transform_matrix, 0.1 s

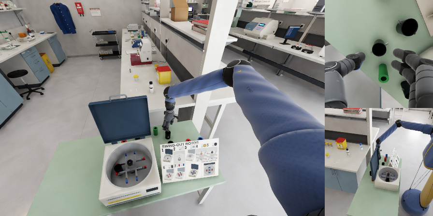R 876 -223 170, 1 -1 -100, -74 68 -1, 61, tips 0 -43 177, 15 41 178, -15 41 178. Base. Head -11 40. Camera 143 -22 1020, 75 -14 -65, -19 -98 0
matrix: -0.677 -0.736 0.011 0.876 -0.736 0.677 -0.007 -0.223 -0.002 -0.013 -1.000 0.170; gripper: 0.061; thumb: 0.000 -0.043 0.177; index: 0.015 0.041 0.178; middle: -0.015 0.041 0.178
base: 0.000 0.000 0.000
head: -0.192 0.698

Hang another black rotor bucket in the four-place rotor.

matrix: -0.596 -0.803 0.002 0.871 -0.803 0.596 -0.003 -0.221 0.001 -0.004 -1.000 0.141
head: -0.190 0.698
